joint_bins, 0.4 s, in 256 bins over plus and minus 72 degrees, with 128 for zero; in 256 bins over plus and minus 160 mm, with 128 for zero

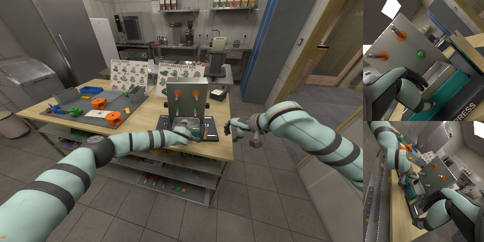R joints 52 62 -26 124 87 -90 57, 497 -181 200, 13 3 -99, 86 50 13, 24, tips 13 21 105, 18 57 105, 4 58 105. L joints 81 24 -81 72 30 -70 112, 675 -3 70, 46 -3 -89, -89 3 -46, 29, tips 13 -16 104, 18 -57 105, 3 -57 105. Torso joints 233. Base. Camera 157 2 549, 78 3 -63, 3 -100 -1

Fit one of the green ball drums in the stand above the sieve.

128 128 128 128 128 128 128 78 128 128 128 128 128 128 128 128 128 131 130 127 131 132 126 129 78 128 122 128 128 128 128 129 128 129 127 128 128 128
